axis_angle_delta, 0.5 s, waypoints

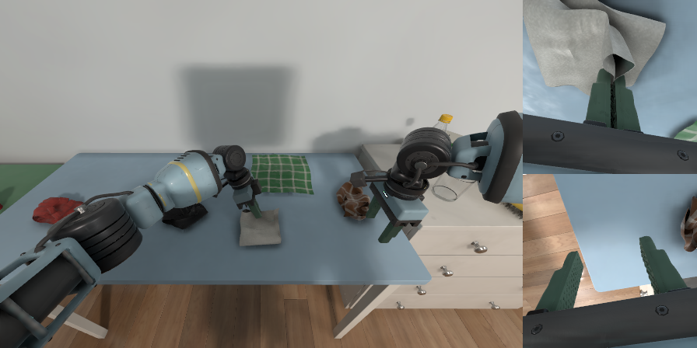R 473 -278 942, 0 0 -100, 100 1 0, 58. L 593 12 839, -17 -37 -92, 99 -3 -17, 2. Base. Head 0 40. Camera 191 0 1339, 77 0 -64, 0 -100 0

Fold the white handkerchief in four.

right position: 0.0 0.0 0.0
left position: 0.3 -0.1 -0.7; rotation: 0.81 -0.59 0.00 1.0; gripper: 0.0
